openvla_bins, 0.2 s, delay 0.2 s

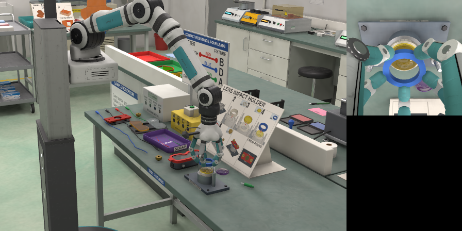R 128 167 1887, -2 95 33, 43 -29 86, 51, tips 0 -34 146, 32 -11 146, 20 27 147, -19 27 147, -32 -11 146. Base. Camera 861, 2 -95 -32

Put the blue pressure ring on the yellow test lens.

128 128 128 128 128 128 59 128 128 128 128 128 128 128 128 128 128 128 128 128 128 128 128 128 128
